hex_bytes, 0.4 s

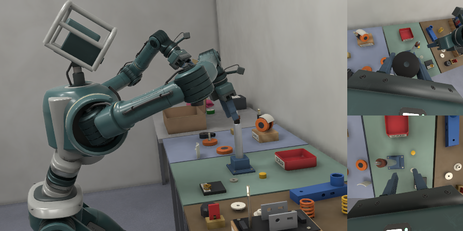R 168 310 1320, 30 95 8, 28 -1 -96, 40. L 75 181 1522, 66 70 -25, -35 0 -94, 52. Base. Camera 539, -2 21 98, 99 11 0

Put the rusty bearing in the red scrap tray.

A355517907C3A378E7A298008008008008008009DA800800800
